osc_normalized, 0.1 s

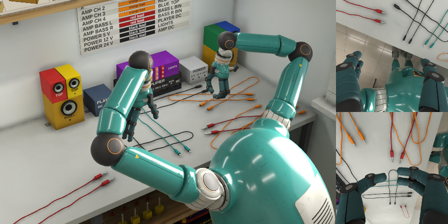R 367 -282 152, 7 16 -98, -92 39 0, 20, tips 0 -19 129, 12 18 131, -12 18 131. L 372 167 258, 0 0 -100, 0 -100 0, 126, tips 0 75 145, 12 -74 147, -12 -74 147. Base. Camera -491 1220 1231, 48 -67 -56, -81 -59 2

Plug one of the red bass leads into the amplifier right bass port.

[-0.003, -0.002, -0.056, 0.000, 0.000, 0.000, 0.68, 0.000, 0.000, 0.000, 0.000, 0.000, 0.000, 0.000, 0.000, 0.000, 0.000, 0.000, 0.000, 0.000, 0.000, 0.000, -1.00, 0.000, 0.000, 0.000, 0.000, 0.000, 0.000, 0.000, 0.000, 0.000, 0.000, 0.000, 0.000]
